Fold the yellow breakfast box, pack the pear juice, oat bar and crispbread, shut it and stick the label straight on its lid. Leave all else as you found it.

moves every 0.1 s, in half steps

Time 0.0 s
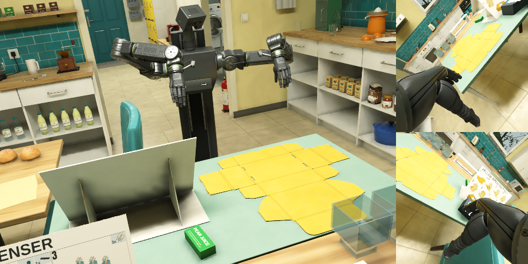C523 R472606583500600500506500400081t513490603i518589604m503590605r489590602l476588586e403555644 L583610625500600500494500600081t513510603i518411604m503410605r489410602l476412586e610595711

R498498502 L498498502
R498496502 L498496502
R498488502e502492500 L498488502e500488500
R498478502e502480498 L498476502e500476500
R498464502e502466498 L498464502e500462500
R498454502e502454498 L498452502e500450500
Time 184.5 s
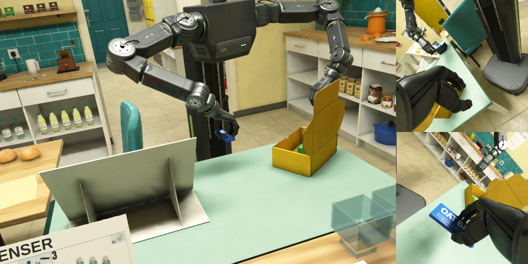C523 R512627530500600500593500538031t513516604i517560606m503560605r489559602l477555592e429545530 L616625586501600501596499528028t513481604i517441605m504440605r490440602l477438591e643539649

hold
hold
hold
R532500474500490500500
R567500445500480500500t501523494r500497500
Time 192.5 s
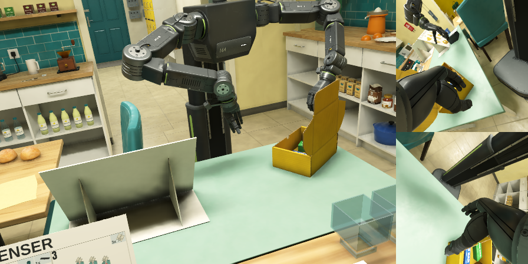C523 R522623529533590471493533594081t513493604i518586605m503586606r490586602l477584588e440548522 L610627578501600500587499549028t513481604i517441605m504440605r490440602l477438591e643539644

R343494488474446511500 L472510467496480499500e497514474
R345496485476450514500 L472510467496480499500
R344498481479452516500 L472512467496480501500e496510466
R345500477479454518500 L471516465498480500500e496512464
R346500471481456520500 L469520463498480500500e493520459
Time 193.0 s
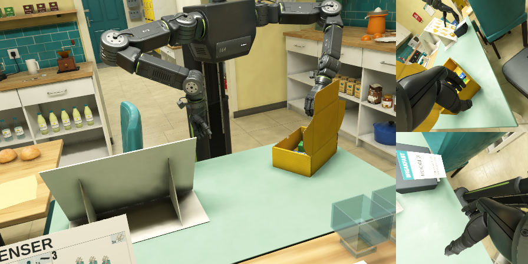C523 R489622525538587468456547576081t513493604i518586605m503586606r490586602l477584588e422537536 L605630570502600499578499562028t513481604i517441605m504440605r490440602l477438591e643541639

R348502467484456521500 L466526459498480500500e492520457
R350504460484458523500 L466530457498482498500e489524453
R352504456484458525500 L464532460498482498500e487526452
R351506454486458525500 L474524470e490522465
R351506452488456524500
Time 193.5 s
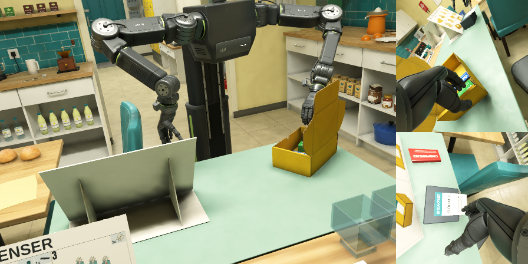C523 R463623518535588469433547557081t513493604i518586605m503586606r490586602l477584588e413528549 L599635563503600498571499571028t513481604i517441605m504440605r490440602l477438591e641545630

R351506452490454526500e483472540
R351506452493452528500e487478531 L498500500
R353510449495452529500e493486518
R355514449497450529500e497490509
R354518447499446531500e503498495
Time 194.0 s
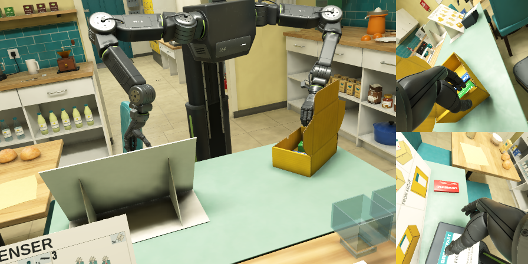C523 R432625507529593476410535527081t513493604i518586605m503586606r490586602l477584588e411523554 L597636561503600498569500572028t513481604i517441605m504440605r490440602l477438591e640546629

R356522447504444534500e506506487
R358526446509440537500
R360534446511438539500
R366544443518434542500
R378552445522434543500
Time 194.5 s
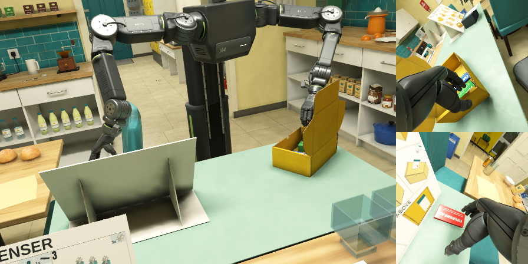C523 R404632496514598490401513490081t513493604i518586605m503586606r490586602l477584588e413526549 L598636561503600498569500572028t513481604i517441605m504440605r490440602l477438591e640546629

R414542461519450535500
R451526478512470522500
R481508493504486511500
hold
R496498503
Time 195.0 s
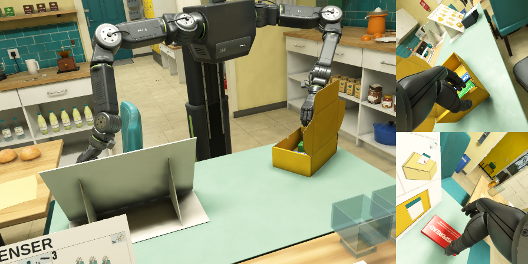C523 R393637492501600500405501469081t513493604i518586605m503586606r490586602l477584588e416532543 L598636561503600498569500572028t513481604i517441605m504440605r490440602l477438591e640546629

hold
R498506502 L500504500
R494540503 L500526500e494530503
R493578505500498500500 L500552500e490548502
R491598508 L500574502e483564495
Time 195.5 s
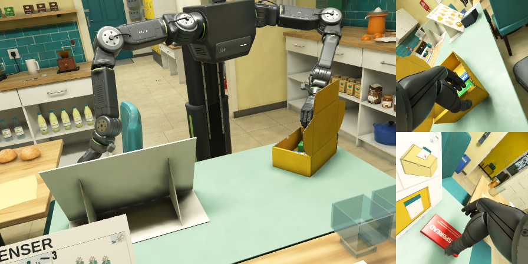C523 R392640492500600500405500468081t513493604i518586605m503586606r490586602l477584588e418536541 L597638561503600498570500572028t513481604i517441605m504440605r490440602l477438591e640549629

R495596507t500505500i500497500m500498499r500497500l500497501 L501582504e480562489
R497578505t500507500i500495500m500496499r500495500l500495502 L501572504e482550489
R499560504i500495500m500496500r500495500l500495502 L503556506e484540493
R501536504498498502500t500507500i500496500m500494500r500495500l500494502 L504536499e489528494
R500518502t500507500i500495500m500494500r500495500l499495501 L505522493e491520494
